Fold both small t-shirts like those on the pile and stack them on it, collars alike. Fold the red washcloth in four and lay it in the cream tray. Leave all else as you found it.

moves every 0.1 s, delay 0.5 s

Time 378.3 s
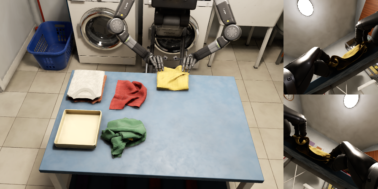C547 R537760540520515403508401487003t515535625i522554627m503552628r488547622l473585610e468727605 L570760539472515405509599513003t516465624i522446627m503449627r487452622l472412610e646727589

R500483501503500500500 L501484501
R500479501503500500500 L501480501503500500500t506456474
R499477501504500500500e487485496 L501477501504500500500
R499478500505500500500 L500477500506500500500e512484494
R499480499507500500500 L500479498506500500500
R499481497508500500500 L501481497508500500500
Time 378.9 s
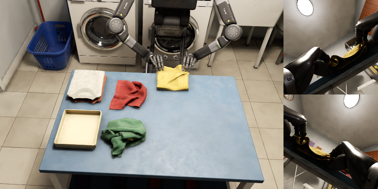C547 R537757541520516403508401485003t515535625i522554627m503552628r488547622l473585610e465725605 L570757539472517405509598514002t516465624i522446627m503449627r487452622l472412610e648725589

R499480496509500499500 L501481496509500499500
R500480496510500499500 L501479496510500499500
R499479495511500499500 L500479495511500500500
R499478494513500500500e488479496 L500478494513500500500
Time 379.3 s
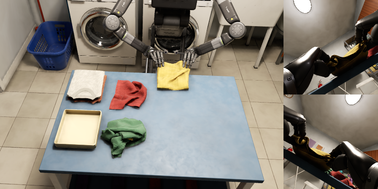C547 R537750541520522405508403479003t515535625i522554627m503552628r488547622l473585610e460719603 L571749539472522407509597521002t516465624i522446627m503449627r487453622l472412610e653719587

R499476493514500500500t507547472e488476495 L500477493514500499500e511478495
R499475493515500500500e489475495 L500475493515500499500e511475494
R499474493516500499500e489475496 L501474492516500499500m502517491e510474494
R499474493516500499500e491473495 L500474493516500500500e510474495
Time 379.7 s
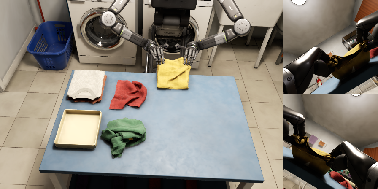C547 R537743539520534408507406467003t515535625i522553627m503552628r488547622l472585610e455714603 L571743538472534410510594533002t516465624i522446627m503449627r487453622l472412610e658714586

R500473493516500499500 L500473492516500500500e507473494
R499474492516500500500 L500473493517500499500m502517490
R499474492517500500500 L501474492517500499500t506455473
R499474492517500499500 L500474492517500499500
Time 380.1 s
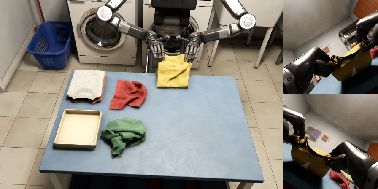C547 R536735536520551416507414449003t515534625i522553626m503552627r488547622l472585610e451704601 L571735535473551418511586550002t516465624i522446627m503449627r487453622l472412610e662705584

R500475492518500499500 L500475492517500499500
R500475493518500499500e500463493 L500475493517500499500
R499475493518500500500e500460494 L500475493518500499500
R499474493518500500500 L500474493518500500500
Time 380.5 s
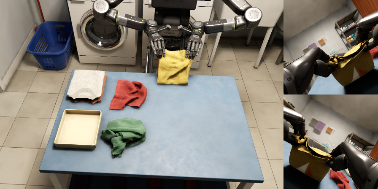C547 R536724533521569431506429430003t515534625i522553626m503551627r488547622l472585610e448693599 L571724532473570434512571570002t516465624i522447627m503450627r487453622l472412610e665694582

R499474493518500500500 L500474493518500500500e497467496
R500473495517500499500 L500474494518500499500
R500473495517500499500 L500472495517500499500
R500473496517500499500 L500472496516500499500
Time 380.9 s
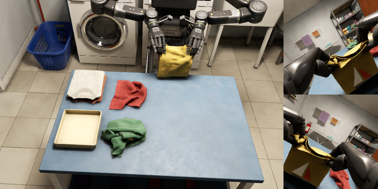C547 R536717531522582447505444417003t515534625i522553626m503551627r488547622l472585610e448680597 L571717529474582448512556582002t515465624i522447626m503450627r487453622l472412610e666683580

R499476497515500500500 L500476497515500500500
R500480499512500500500e507480498 L500481498512500500500e497490498
R500485499508500500500 L500485499509500500500e494486498
R500490500505500500500 L500490500505500499500e497490499
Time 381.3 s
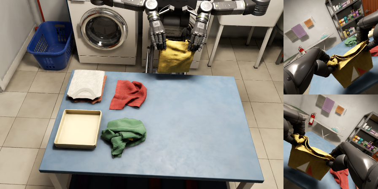C547 R536707528523591467505465407003t515534625i522552626m503551627r488547622l472585610e449668595 L571707527475592469513535593002t515465624i522447626m503450627r487453622l472412610e664671579

R500496501503500500500 Le497494499
R500497501
hold
hold
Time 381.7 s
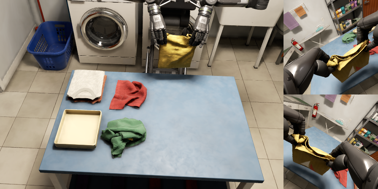C547 R536698527523596485505483401003t515534625i522552626m503551627r488547622l472585610e452660594 L571698526475596487513516598002t515465624i522447626m503450627r487453622l472412610e662665578

L500499501501500500500
hold
hold
hold
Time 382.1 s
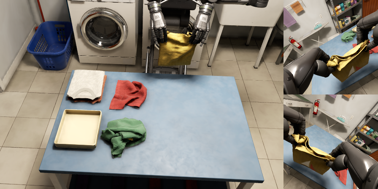C547 R536697527524596487505486401003t515534625i522552626m503551627r488547622l472585610e452659594 L571697526476596489513514598002t515466624i522447626m503450627r487453622l472412610e662664578

hold
hold
hold
hold
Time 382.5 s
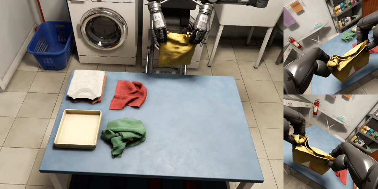C547 R536697527523596487505486401003t515534625i522552626m503551627r488547622l472586610e452659594 L571697526476596490513514598002t515466624i522447626m503450627r487453622l472412610e662664578

hold
B501497500
B503490500
R498499501 B506481500
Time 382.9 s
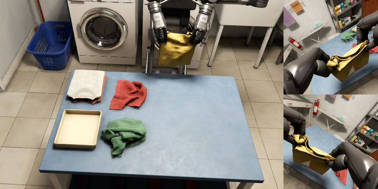C547 R536697527523596487505486401003t515534625i522552626m503551627r488547622l472586610e452659594 L571697526476596490513514598002t515466624i522447626m503450627r487453622l472412610e662664578

B508472499
B511463499
B514455499
B516448499
